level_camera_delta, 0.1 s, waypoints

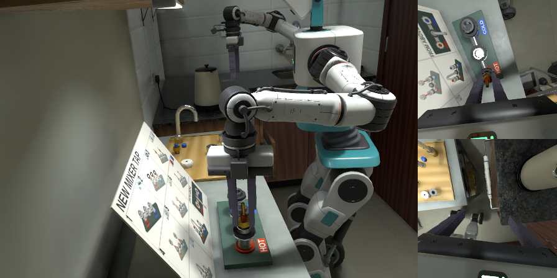R 97 297 1526, 0 100 0, 20 0 98, 128. L 39 434 598, 0 100 0, 99 0 -16, 24. Base. Camera 1367, -3 37 93, 100 9 0

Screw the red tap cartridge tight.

R500501500 L500500499500576500511 B500500500
